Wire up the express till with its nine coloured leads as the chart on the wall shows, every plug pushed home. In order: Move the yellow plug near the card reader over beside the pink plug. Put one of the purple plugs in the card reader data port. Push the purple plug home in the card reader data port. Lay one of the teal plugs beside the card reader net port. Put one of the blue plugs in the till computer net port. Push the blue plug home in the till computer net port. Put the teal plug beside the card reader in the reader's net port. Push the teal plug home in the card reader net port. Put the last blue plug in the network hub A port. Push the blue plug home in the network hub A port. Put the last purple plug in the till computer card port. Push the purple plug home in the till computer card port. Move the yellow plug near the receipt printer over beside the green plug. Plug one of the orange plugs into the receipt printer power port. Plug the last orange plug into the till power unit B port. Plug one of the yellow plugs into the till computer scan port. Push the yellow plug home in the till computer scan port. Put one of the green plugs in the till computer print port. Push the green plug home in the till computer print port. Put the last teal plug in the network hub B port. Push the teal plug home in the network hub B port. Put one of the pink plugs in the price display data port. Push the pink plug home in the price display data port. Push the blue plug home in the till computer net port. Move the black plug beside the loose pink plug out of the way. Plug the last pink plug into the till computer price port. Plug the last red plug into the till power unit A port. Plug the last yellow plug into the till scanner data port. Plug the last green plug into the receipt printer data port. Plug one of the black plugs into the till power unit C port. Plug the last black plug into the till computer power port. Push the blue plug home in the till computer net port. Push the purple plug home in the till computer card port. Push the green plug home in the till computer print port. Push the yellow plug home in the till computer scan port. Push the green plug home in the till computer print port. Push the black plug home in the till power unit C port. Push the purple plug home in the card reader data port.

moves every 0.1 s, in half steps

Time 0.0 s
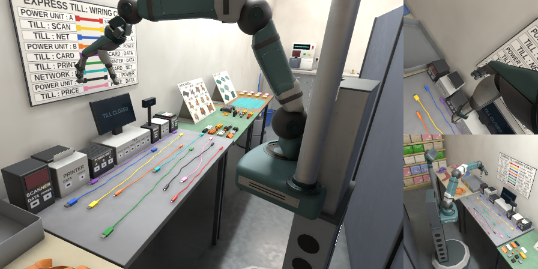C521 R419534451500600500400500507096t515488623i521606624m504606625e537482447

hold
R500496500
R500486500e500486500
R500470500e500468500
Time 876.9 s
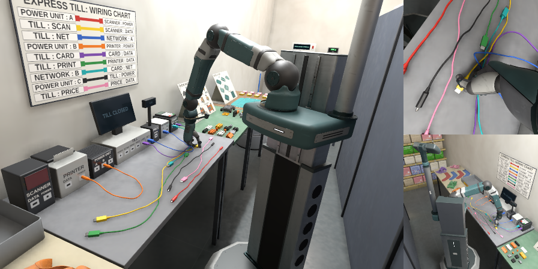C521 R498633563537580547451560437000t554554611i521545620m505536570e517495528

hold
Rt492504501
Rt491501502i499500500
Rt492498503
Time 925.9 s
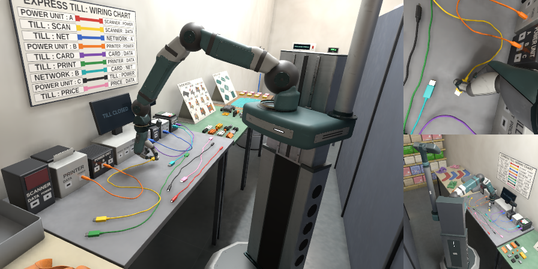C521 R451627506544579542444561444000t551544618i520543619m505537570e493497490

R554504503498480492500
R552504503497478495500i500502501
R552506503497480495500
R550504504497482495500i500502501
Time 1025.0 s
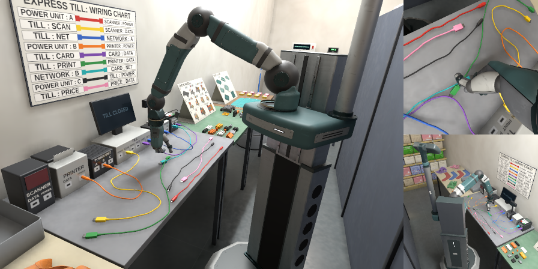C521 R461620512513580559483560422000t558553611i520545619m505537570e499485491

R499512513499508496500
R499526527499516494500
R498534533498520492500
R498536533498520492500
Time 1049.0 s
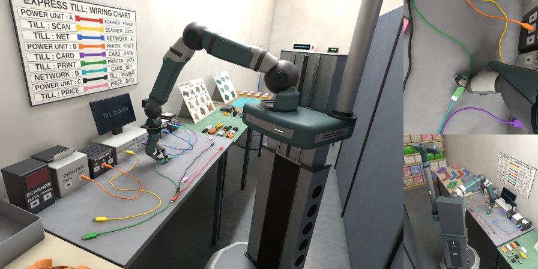C521 R461631513549579536438561451000t558552612i520544618m505537570e495497496

R500500506
R504500507t500499500
R509500510
R511500512
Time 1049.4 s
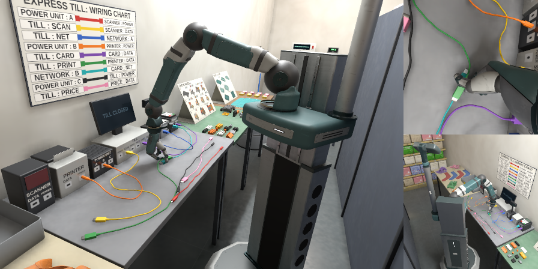C521 R462631515549579536438561451000t558551612i520544618m505537570e495497497

R511500510
Rt500501500
hold
hold
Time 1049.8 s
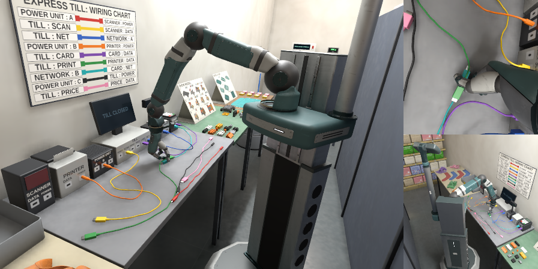C521 R463631516549579536438561451000t558552612i520544618m505537570e496497498

R496498499t505503497
R493498496
R492498494t504502497
R493494496
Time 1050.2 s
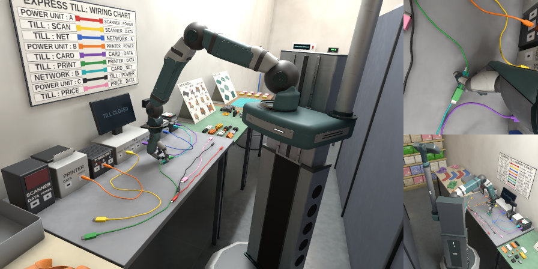C521 R462631516549579536438561451000t563554609i520544618m505537570e496497498

R493484498
R495476497
R493474496500494502500
R490476494500486502500
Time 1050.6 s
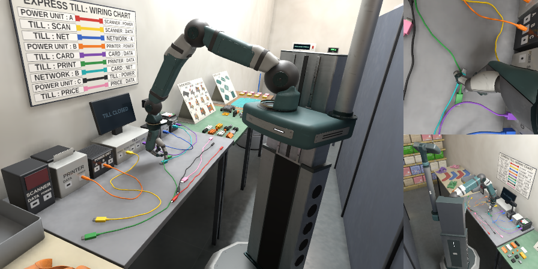C521 R461627515548579537438561450000t563554608i520544618m505537570e496494497

R485478491500480502500
R483480490500476502500
R488488493500484502500
R495494497500494500500
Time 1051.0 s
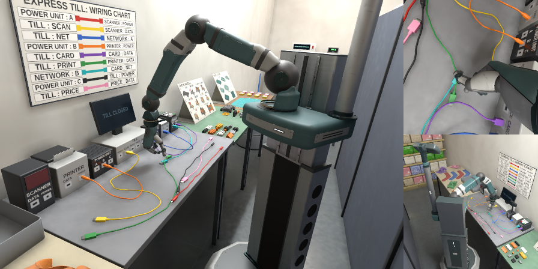C521 R457623514541580544445560442000t563554608i520544618m505537570e497491494

hold
hold
Rt495499503
Rt497500502
Rt498500501
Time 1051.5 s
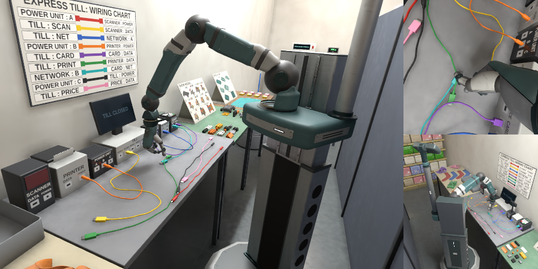C521 R457623514541580544446560441000t560554610i520544618m505537570e497491494

hold
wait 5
R510508516500482500500t500497501
R518516531500466500500
R521520536500458500500
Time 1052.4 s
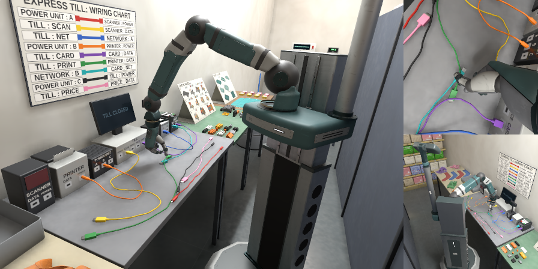C521 R459624517535580549453560435000t560552611i520544618m505537570e497492496

R521520536500460500500
R516524525500470500500
R507528513500484500500
R501528504500494500500
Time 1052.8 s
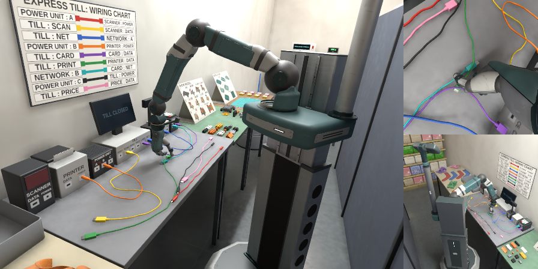C521 R462630523524580555469560426000t560551611i520543618m505537570e497495499

R502524501t500501500
R505516503
R507512502i500502501
R507508502t500499500
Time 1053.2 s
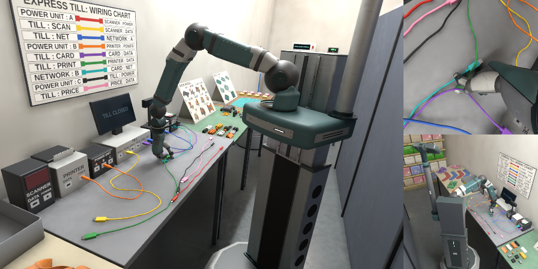C521 R462633523523580556469560426000t560552611i520540616m505537570e496497500

hold
Rt500499500
hold
Rt500501500
R504502499
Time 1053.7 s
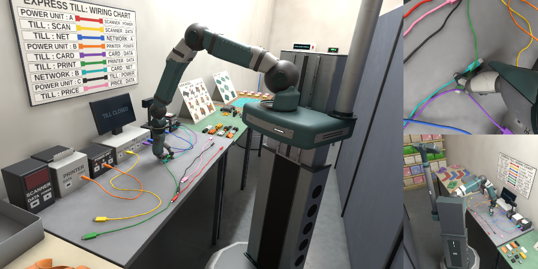C521 R462633523523580556469560426000t560552610i520539615m505537570e496497500

R503494497
R501488496
R500488490t500499500
R497492488
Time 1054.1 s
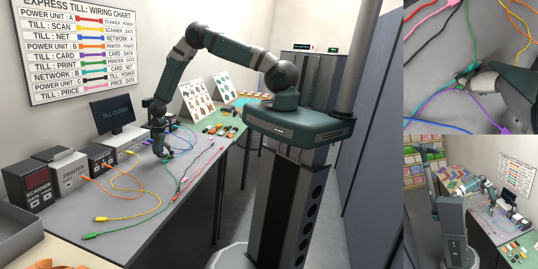C521 R463631522523580555469560426000t560553611i520542617m505537570e497496499

R495500489
R496508491t500501500
R499512494t500501500
R500510500
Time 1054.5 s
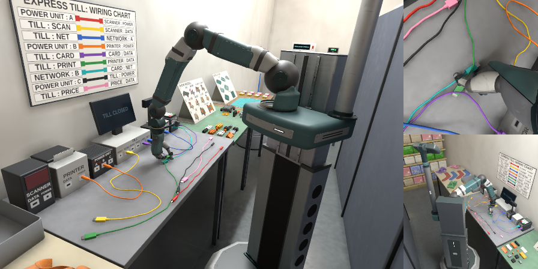C521 R462633520523580555469560426000t560552611i520543618m505537570e496497498

R501506506
R502504508t500499500
R504502509
R504500509
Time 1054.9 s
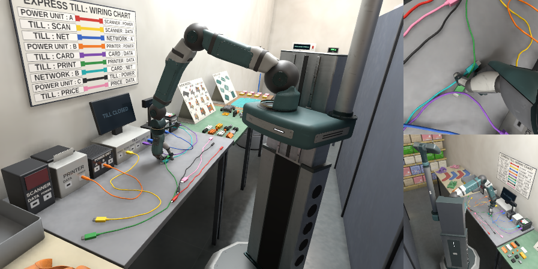C521 R462634522523580555469560426000t560552611i520543618m505537570e496497499

hold
Rt500501500
hold
hold
R499500504t500499500
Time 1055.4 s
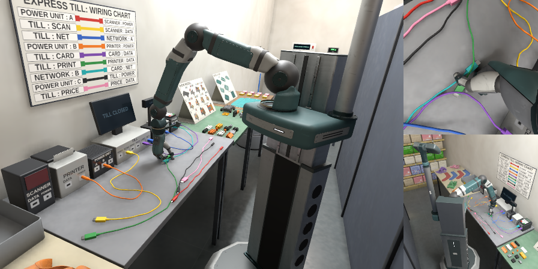C521 R463634523523580555469560426000t560553611i520543618m505537570e496497500

R500500508t500499500
R502500510
R502502508t500501500
Rt500501500
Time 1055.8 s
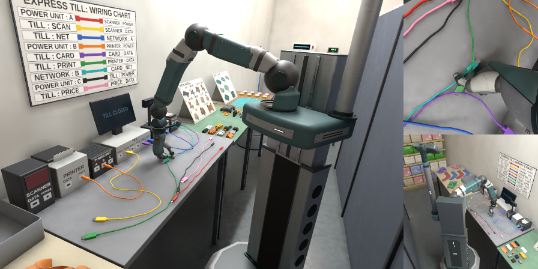C521 R463634524523580555469560426000t560552610i520543618m505537570e497498501

R500500502
Rt500497501
Rt501496501
hold
Rt500499500
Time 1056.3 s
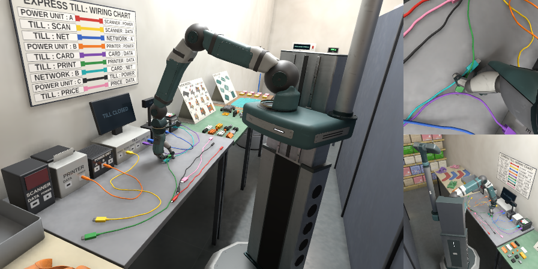C521 R463634524523580555469560426000t561550611i520543618m505537570e497498501

Rt500502499
Ri500501500
Rt492502503
Rt492501503
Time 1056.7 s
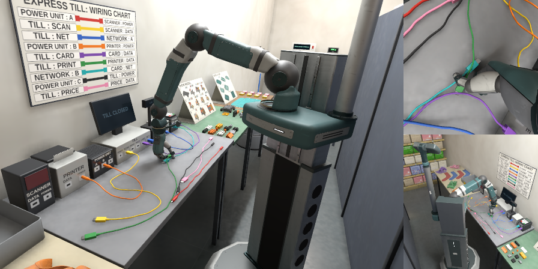C521 R463634524523580555469560426000t560551611i520543617m505537570e497498501

Rt492501503i500501501
Rt492499503
Rt492498503i500499500
Rt492496504i500499500
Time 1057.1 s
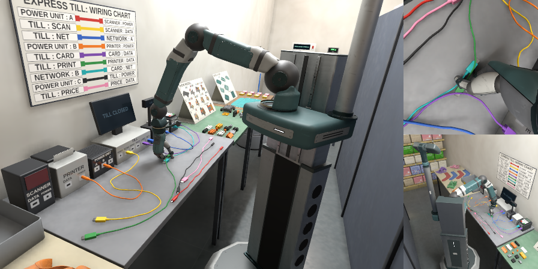C521 R463633524524580555469560426000t554550614i520544618m505537570e497498501

Rt492496504i500498500
Rt492497503i500499500
Ri500499499
Rt492502502i501501500
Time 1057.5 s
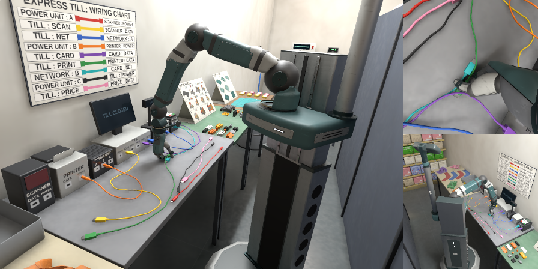C521 R463634524523580555469560426000t550544617i520542618m505537570e497498501

Rt492506501i501503501
Rt492508500i501503501
Ri500502500
Ri500501500
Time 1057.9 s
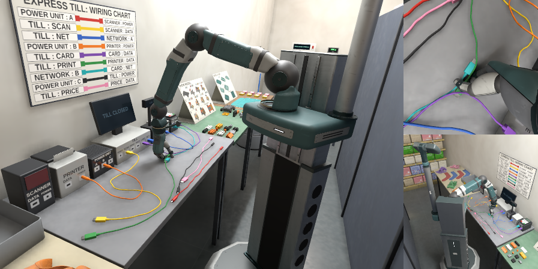C521 R463633525523580555469560426000t551545617i521544618m505537570e497498501

hold
hold
R499500494
R497498486
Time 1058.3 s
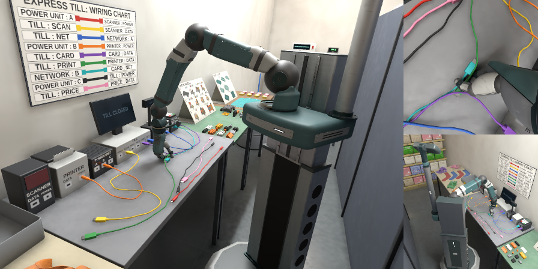C521 R463633524523580555469560426000t550546617i521545618m505537570e497497501

R496494483
R493490481
R493486479
R492484477
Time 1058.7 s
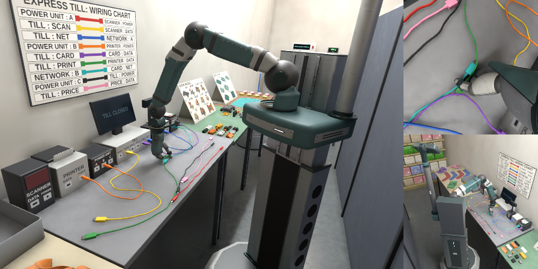C521 R462632520523580555469560426000t550547617i521546619m505537570e496496498

R494480477
R494480477
R497486486
hold
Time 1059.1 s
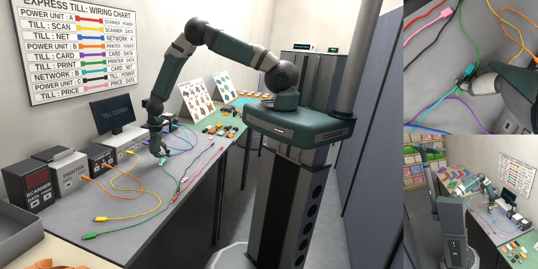C521 R460628516523580556469560426000t550547617i521546619m505537570e496493495

R500500500
hold
hold
hold
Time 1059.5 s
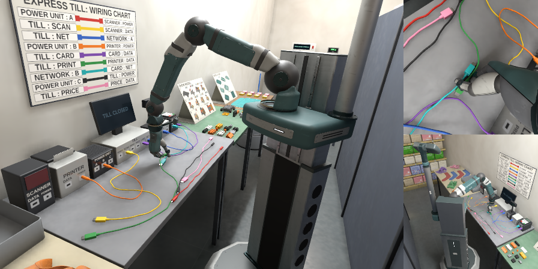C521 R460628516523580556469560426000t550547617i521546619m505537570e496493495

R501510498
R503518495
R503522495
R503522495
